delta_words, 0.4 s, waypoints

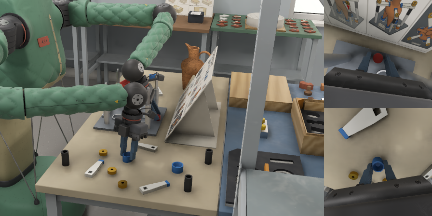R -91 728 1190, -9 99 -12, 80 0 -60, 31. L 3 720 1486, 47 88 -6, -12 0 -99, 39. Camera 752, 1 42 91, 100 -3 0

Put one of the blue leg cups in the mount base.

R right 8 up 98 away 54 ccw 2 close 2 L up 136 away 9 ccw 1
